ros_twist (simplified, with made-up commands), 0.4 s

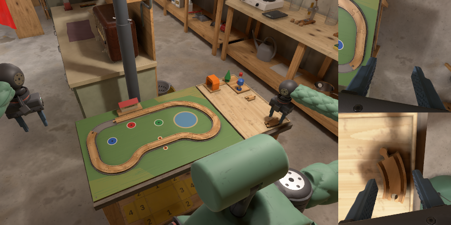R 486 -652 47, 0 0 -100, -98 -20 0, 54. L 621 477 365, 0 0 -100, -1 100 0, 54. Base. Camera -121 265 965, 67 -29 -68, -41 -91 -2

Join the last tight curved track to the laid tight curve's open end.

right_twist: {linear: {x: 0.004, y: 0.001, z: -0.031}, angular: {x: 0.00, y: 0.00, z: -0.02}}
right_gripper: {position: 0.054}
left_twist: {linear: {x: 0.000, y: 0.000, z: 0.000}, angular: {x: 0.00, y: 0.00, z: 0.00}}
left_gripper: {position: 0.054}
cmd_vel: {linear: {x: 0.000, y: 0.000}, angular: {z: 0.000}}
